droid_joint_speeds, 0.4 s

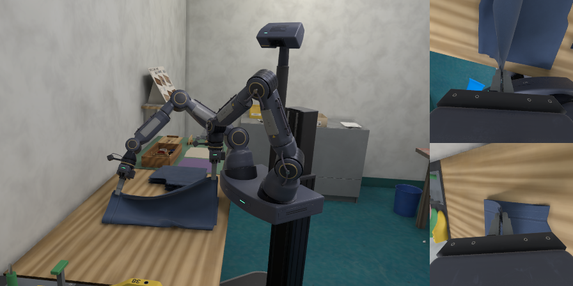R joints 19 50 6 80 8 27 0, 640 -253 93, 43 34 -84, -33 -80 -50, 5. L joints -42 34 17 116 -33 57 55, 273 -35 193, 7 12 -99, -44 -89 -14, 3. Torso joints 553. Base. Camera 919 1154 716, -46 -85 -26, -88 47 4

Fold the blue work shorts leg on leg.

[-0.11, 0.10, -0.05, -0.17, -0.01, 0.06, 0.09, 1.00, 0.11, -0.02, -0.04, -0.01, -0.03, -0.01, -0.14, 0.95, 0.000, -0.044, -0.031, 0.006]
